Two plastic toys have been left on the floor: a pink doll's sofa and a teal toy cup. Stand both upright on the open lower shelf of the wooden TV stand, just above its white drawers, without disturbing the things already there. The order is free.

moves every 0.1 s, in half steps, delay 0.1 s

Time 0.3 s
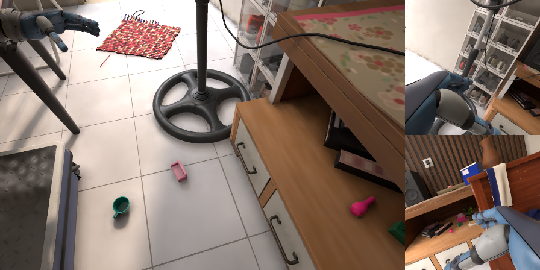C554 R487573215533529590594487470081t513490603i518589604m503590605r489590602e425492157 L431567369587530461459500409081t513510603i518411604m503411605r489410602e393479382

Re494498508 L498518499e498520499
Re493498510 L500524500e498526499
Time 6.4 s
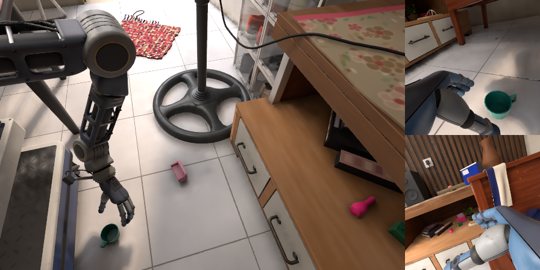C554 R487573214533529590594487470081t513490603i518589604m503590605r489590602e418491169 L435669298480581445409505541076t513505605i518416605m503416605r490416602e452561351

hold
hold
hold
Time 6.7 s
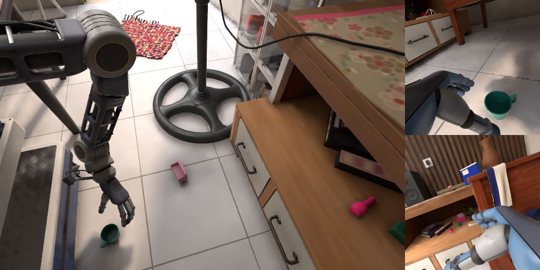C554 R487573214533529590594487470081t513490603i518589604m503590605r489590602e418491169 L435669298480581445409505541076t513505605i518416605m503416605r490416602e453561351

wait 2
L498504489
L495512476t500499500i500501500r500501500
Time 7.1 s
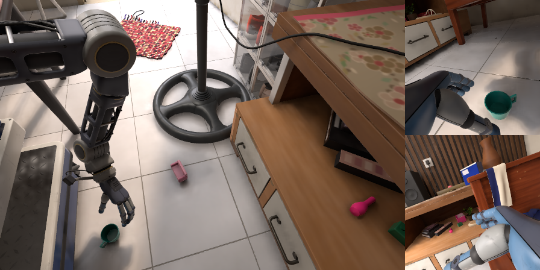C554 R487573214533529590594487470081t513490603i518589604m503590605r489590602e418491169 L435669298480581445409505541076t513505605i518416605m503416605r490416602e453561351

L492520474t500496501i500504501m500502500
L491526476t500498499i500502500m500503500r500502500
